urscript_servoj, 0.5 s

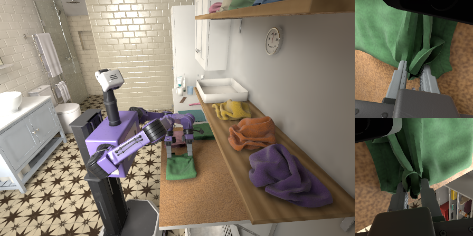R joints 122 -11 70 96 -23 -115 123, 334 44 904, 8 -49 -87, 14 -86 50, 24. L joints 57 44 128 116 53 100 40, 462 70 904, 7 -49 -87, -14 86 -49, 24. Torso joints 663. Base. Camera 493 -839 1647, -10 88 -47, 100 9 -3
servoj([2.1247, -0.1950, 1.2233, 1.6697, -0.3957, -2.0074, 2.1525]) # right
rq_move(191) # right
servoj([0.9902, 0.7746, 2.2367, 2.0221, 0.9264, 1.7531, 0.6961]) # left
rq_move(191) # left
set_torso([0.663])
set_base([0.000, 0.000, 0.0000])

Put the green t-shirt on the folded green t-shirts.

servoj([2.1180, -0.0273, 1.3496, 1.7615, -0.4682, -1.9107, 2.1087]) # right
servoj([1.2575, 0.7167, 2.0896, 1.9528, 0.8661, 2.0230, 0.6497]) # left
set_base([0.000, 0.000, 0.0002])
